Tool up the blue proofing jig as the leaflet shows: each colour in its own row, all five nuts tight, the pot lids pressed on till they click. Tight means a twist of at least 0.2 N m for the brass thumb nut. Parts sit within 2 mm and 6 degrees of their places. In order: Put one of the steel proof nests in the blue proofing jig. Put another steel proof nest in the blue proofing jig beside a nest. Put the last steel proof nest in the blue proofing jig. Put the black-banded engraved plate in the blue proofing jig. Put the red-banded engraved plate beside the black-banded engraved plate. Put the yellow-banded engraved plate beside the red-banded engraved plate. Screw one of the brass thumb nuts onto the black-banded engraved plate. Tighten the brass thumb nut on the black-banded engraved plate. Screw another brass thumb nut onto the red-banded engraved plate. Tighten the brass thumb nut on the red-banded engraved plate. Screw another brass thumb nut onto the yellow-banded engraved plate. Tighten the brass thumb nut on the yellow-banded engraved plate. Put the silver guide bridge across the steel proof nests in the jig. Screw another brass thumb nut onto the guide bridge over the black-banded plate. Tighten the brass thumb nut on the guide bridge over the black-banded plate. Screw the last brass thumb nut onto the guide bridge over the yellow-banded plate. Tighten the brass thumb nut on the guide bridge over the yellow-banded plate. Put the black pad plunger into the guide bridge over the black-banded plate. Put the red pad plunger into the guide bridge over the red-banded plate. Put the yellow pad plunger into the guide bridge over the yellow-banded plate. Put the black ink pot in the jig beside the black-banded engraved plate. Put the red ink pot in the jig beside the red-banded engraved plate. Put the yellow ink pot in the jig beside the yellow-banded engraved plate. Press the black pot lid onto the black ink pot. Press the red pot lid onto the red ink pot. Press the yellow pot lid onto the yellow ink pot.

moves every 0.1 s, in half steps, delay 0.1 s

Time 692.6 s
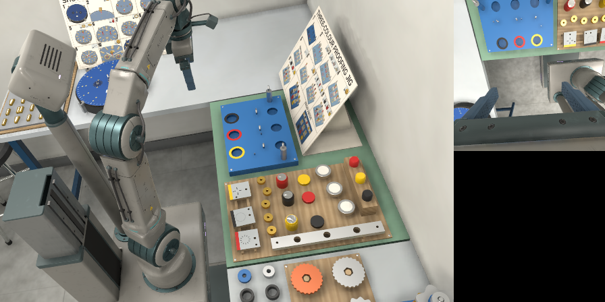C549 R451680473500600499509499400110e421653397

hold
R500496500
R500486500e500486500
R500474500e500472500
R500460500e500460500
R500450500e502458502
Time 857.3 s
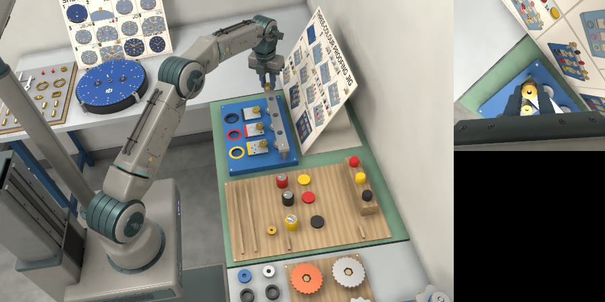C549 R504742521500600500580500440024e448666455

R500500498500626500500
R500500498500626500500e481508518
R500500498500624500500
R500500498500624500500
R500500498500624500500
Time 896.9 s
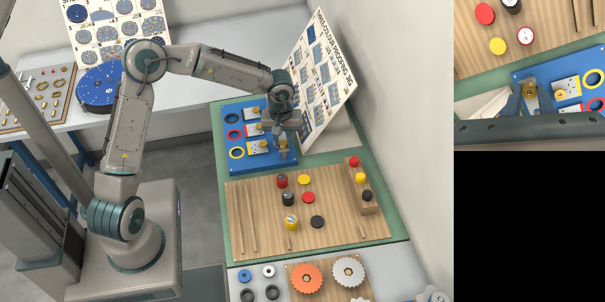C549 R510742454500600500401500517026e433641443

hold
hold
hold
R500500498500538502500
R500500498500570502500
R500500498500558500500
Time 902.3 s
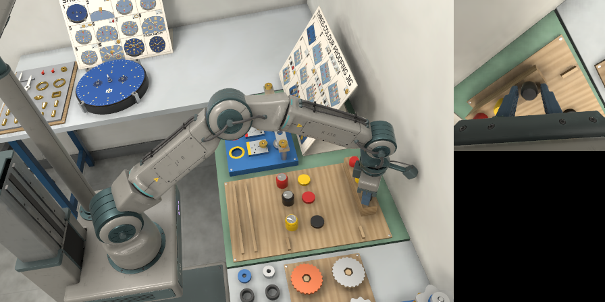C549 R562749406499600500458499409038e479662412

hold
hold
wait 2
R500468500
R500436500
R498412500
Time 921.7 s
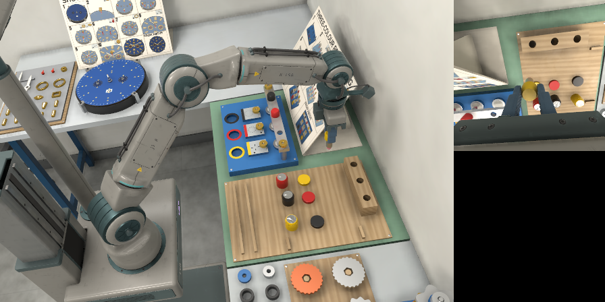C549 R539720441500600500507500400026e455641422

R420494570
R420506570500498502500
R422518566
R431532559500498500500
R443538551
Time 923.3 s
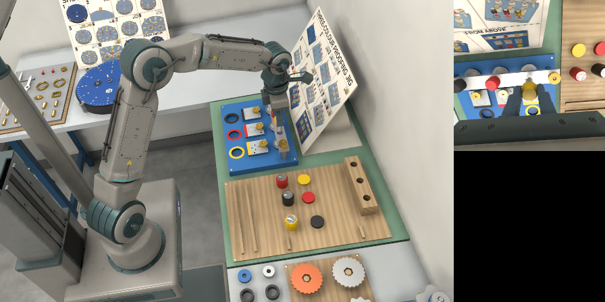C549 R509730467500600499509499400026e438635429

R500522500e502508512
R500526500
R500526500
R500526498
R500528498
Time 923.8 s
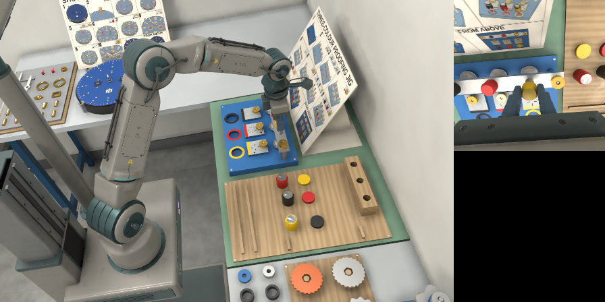C549 R509736468500600499509499400026e439636432

R500526500
R500524500
R500514500
hold
hold
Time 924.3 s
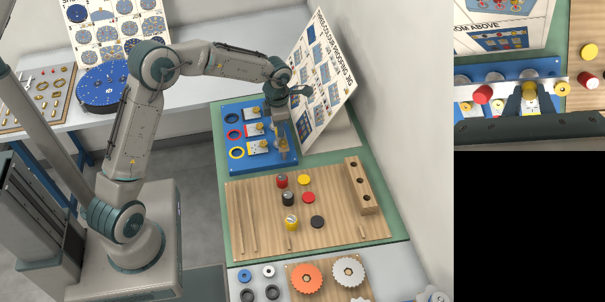C549 R509741467500600500509500400026e440638433

R500502500500500500510
R500502500500500500508
hold
hold
hold
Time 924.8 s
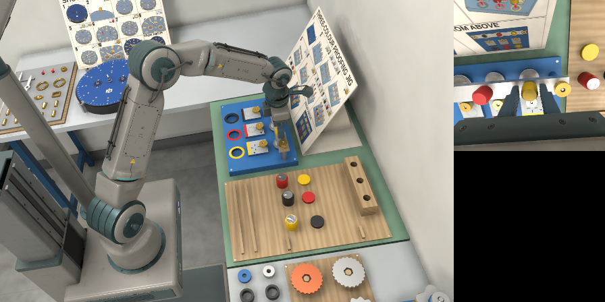C549 R509742467500600500509500400034e441638433

hold
R500468500
R501442494
R501444466
R501470436
R502496409
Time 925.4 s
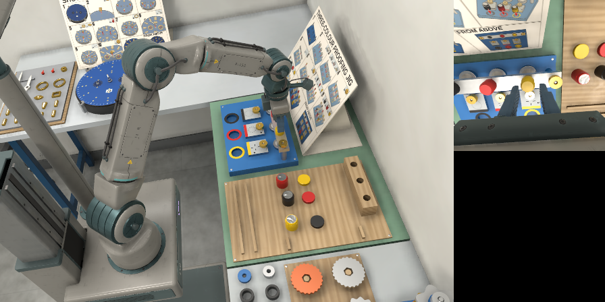C549 R509733465500600500509500400034e438635430

R502510395
R503518389
R503520389500500500511
R500530393e508490471
R500540399
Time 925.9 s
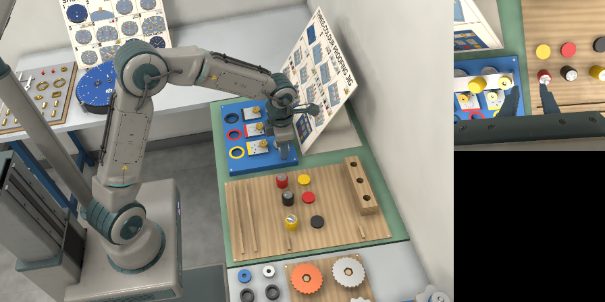C549 R509735439500600500509500400045e438628418

R502550411
R502554424
R501546446
R501532466
R500516484
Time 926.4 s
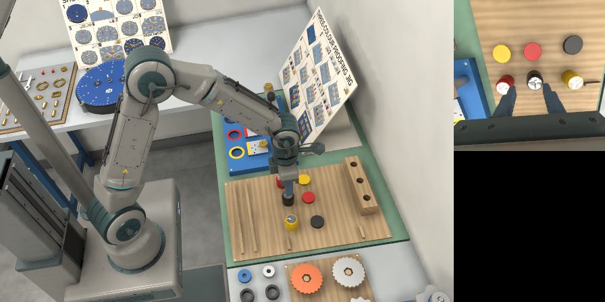C549 R509747418500600500509500400045e444629413

hold
hold
hold
R500522500
R500542500
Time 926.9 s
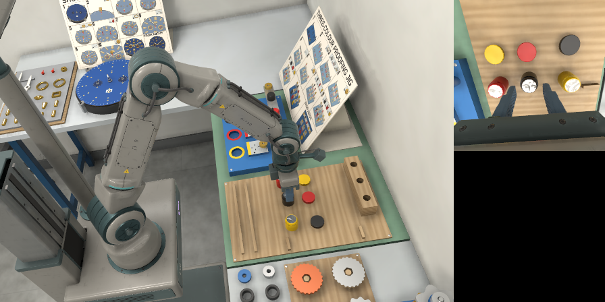C549 R509750416500600500509500400045e445630413

R500546500
R500534500
R500518500
R500508500
hold
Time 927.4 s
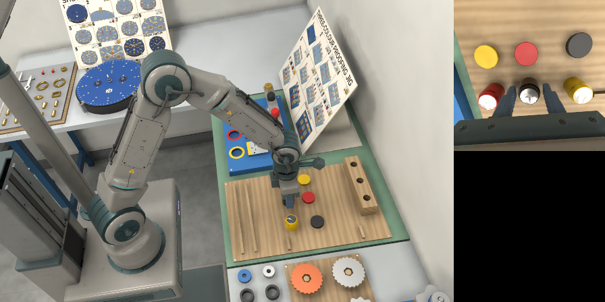C549 R509758416500600500509500400045e450634415

hold
R500498500500500500460
R500498500500500500460
R500500500500500500460
hold
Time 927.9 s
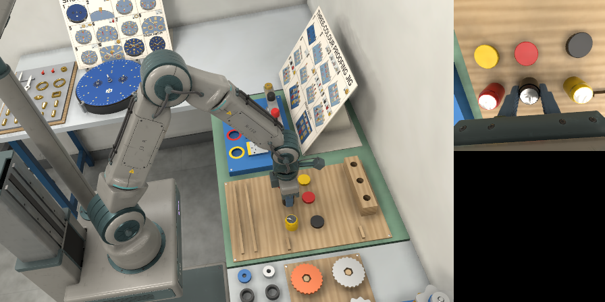C549 R509758416500600500509500400034e450634415

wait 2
R499470504
R494440511
R486420532
R474426555
R465446578
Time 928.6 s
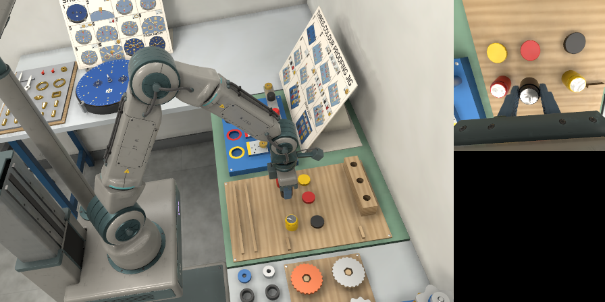C549 R508748419500600500509500400034e443629413

R458468589
R455484597
R454488599e467502532
R454490599
R454492599
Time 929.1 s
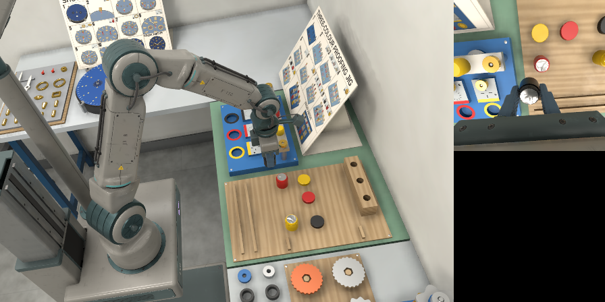C549 R498740441500600499509499400034e432626418

R454492599
R454490599
R454492599
R455496597
R455504597
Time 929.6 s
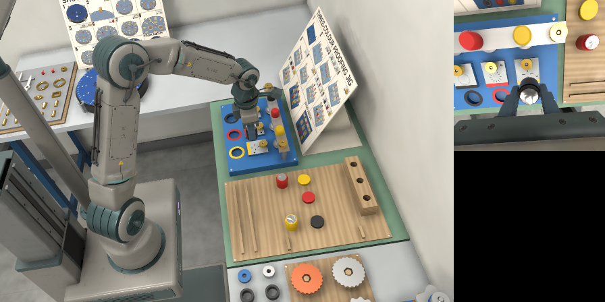C549 R486737467500600499509499400034e426628426

R453514597
R455528595e486534559
R457540591e488540561
R463548580e492542557
R469548566
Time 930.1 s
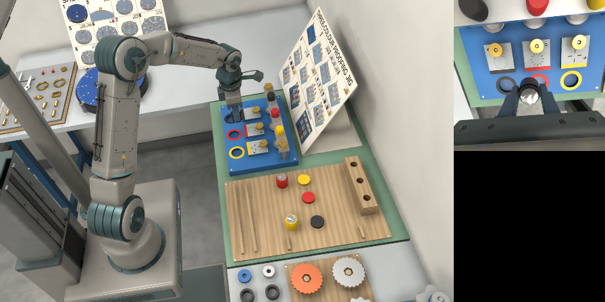C549 R475743492500600499509499400034e422636440

R477540549
R485530534
R492514515
R497504504
hold
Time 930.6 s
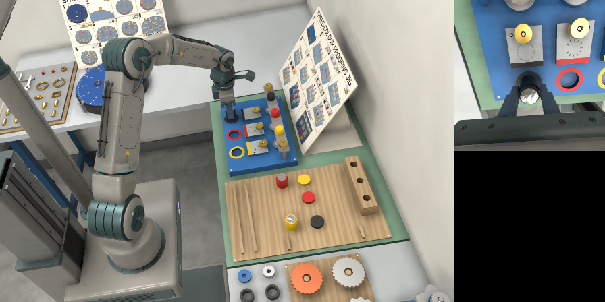C549 R469752504500600499509499400034e422643449

hold
R500506500
R500510500
R500514500
R500514500
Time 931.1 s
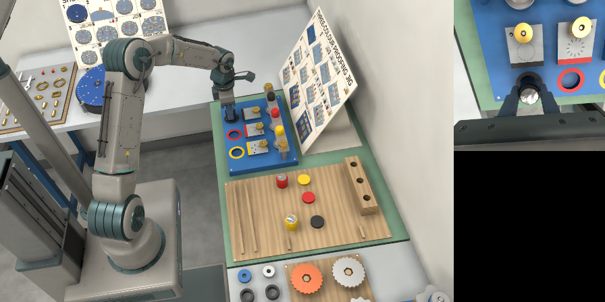C549 R469753504500600500509500400034e422644449

R500516498
R500516498
R500510500
hold
hold
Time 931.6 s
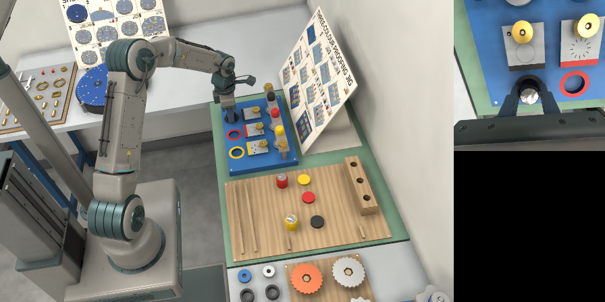C549 R469757504500600500509500400034e423645450

R500502500500500500510
R500502500500500500507
hold
hold
hold
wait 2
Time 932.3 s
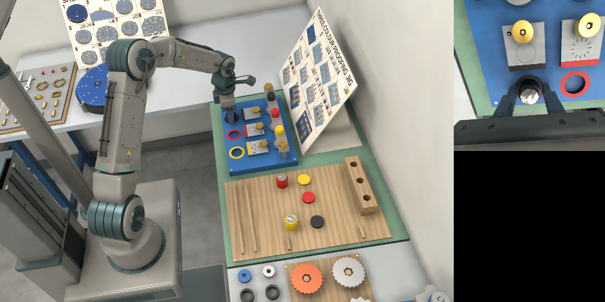C549 R469757504500600500509500400044e423645451

hold
hold
hold
R500468498
R500436498
R503412492
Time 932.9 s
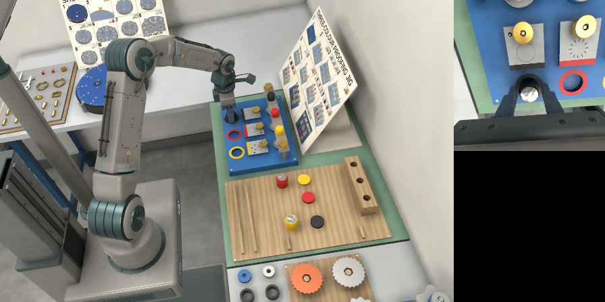C549 R469753504500600500509500400041e422644450

R508416483
R524434457
R538458428
R549478408
R552490400
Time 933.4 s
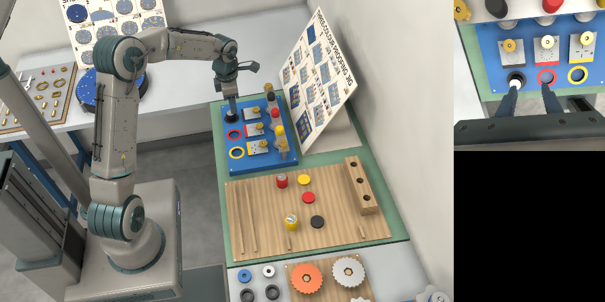C549 R475736493500600500509500400041e421635439

R552494398e516476458
R554494398500500500504e515480462
R554494400
R554496398
R552502398
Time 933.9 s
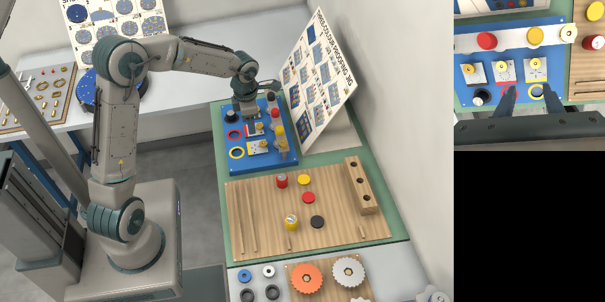C549 R488735467500600500509500400045e426628427

R552512400
R551526404
R549538408
R544550417
R538554428498500500500
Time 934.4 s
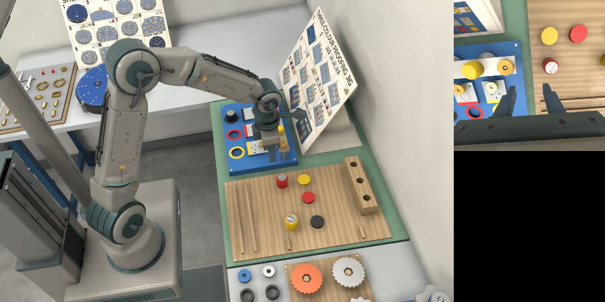C549 R501741442500600500509500400045e434627419

R527546447
R517532466
R508516483
hold
R500500500
